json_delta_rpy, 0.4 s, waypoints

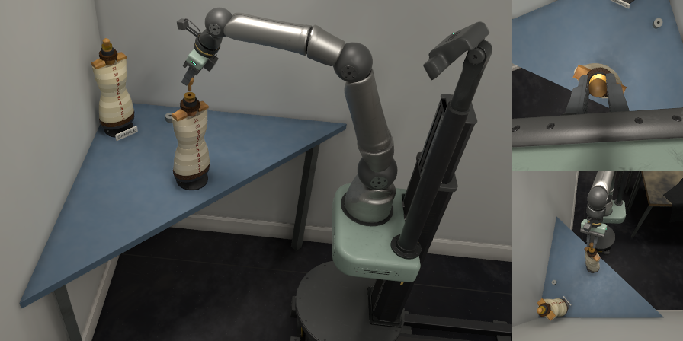R 619 -105 412, 41 -11 -90, -26 -96 0, 22. Base. Camera 352 1249 1364, 3 -72 -69, -99 -9 6

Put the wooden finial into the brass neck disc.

{"arm": {"position": {"x": 0.5, "y": -0.5, "z": -15.4}, "rotation": {"roll": -0.7, "pitch": -0.1, "yaw": 0.0}, "grip": 0.00}, "base": {"forward": -0.2, "left": 0.0, "turn_left": 0.0}}
